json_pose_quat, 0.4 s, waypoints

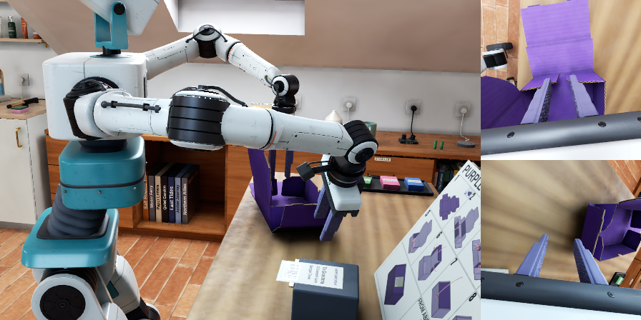R 521 -274 928, 1 53 -85, 2 85 53, 48. L 520 118 920, -2 -1 -100, 100 1 -2, 35. Base. Camera 177 -1194 1350, 16 95 -28, 99 -16 2
{"right": {"position": [0.521, -0.274, 0.928], "rotation": [0.001, 0.008, 0.962, 0.274], "gripper": 0.048}, "left": {"position": [0.520, 0.118, 0.920], "rotation": [0.005, -0.704, -0.711, 0.010], "gripper": 0.035}, "base": [0.000, 0.000, 0.000]}

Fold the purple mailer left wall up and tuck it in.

{"right": {"position": [0.522, -0.273, 0.927]}, "left": {"position": [0.517, 0.119, 0.892], "rotation": [0.004, -0.707, -0.707, 0.006], "gripper": 0.031}}
